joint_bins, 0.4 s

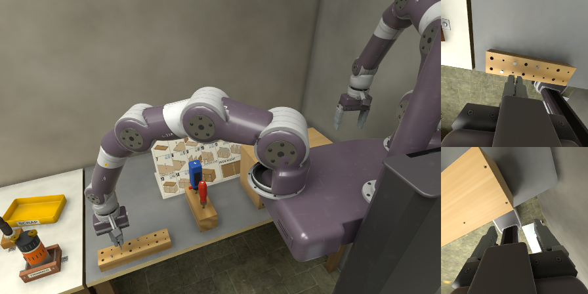R joints 15 8 48 96 0 29 -3, 380 -273 1122, -1 0 -100, -20 -98 0, 80. L joints 63 75 19 56 0 29 -56, 276 612 902, 0 0 -100, 11 -99 0, 6. Torso joints 927. Base. Camera -359 435 1659, 79 -22 -57, -27 -96 -2

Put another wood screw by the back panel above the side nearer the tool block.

128 128 128 128 128 128 128 218 104 68 152 184 127 108 153 0 128 128 128 128
